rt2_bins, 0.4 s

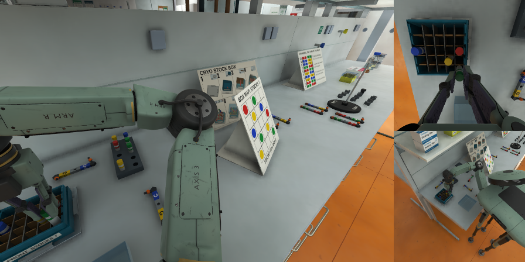R 538 225 105, 0 0 -100, 25 -97 0, 16. Base. Camera 238 -32 453, 76 -29 -57, -36 -93 0

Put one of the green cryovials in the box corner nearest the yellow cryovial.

0 128 128 108 128 128 128 231 128 128 128
